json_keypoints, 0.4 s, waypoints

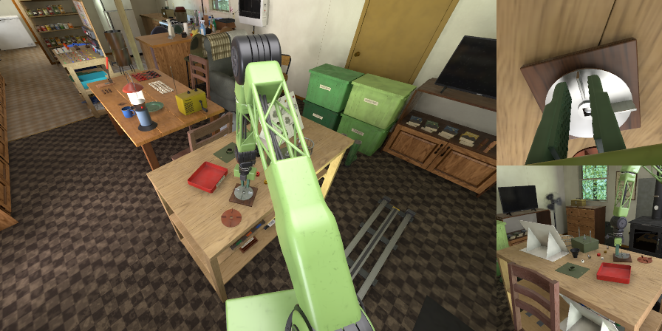R 763 95 34, 0 0 -100, -41 -91 0, 20. Base. Head -8 43. Camera 22 183 892, 72 -10 -68, -14 -99 0
{"arm": {"points": [763.3, 94.6, 153.6, 771.8, 113.2, 33.6, 755.2, 76.8, 33.5]}, "base": [0.0, 0.0, 0.000], "head": [-0.140, 0.752]}

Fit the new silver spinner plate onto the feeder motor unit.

{"arm": {"points": [763.3, 94.2, 144.1, 772.0, 112.9, 24.2, 755.4, 76.5, 24.0]}, "head": [-0.142, 0.751]}
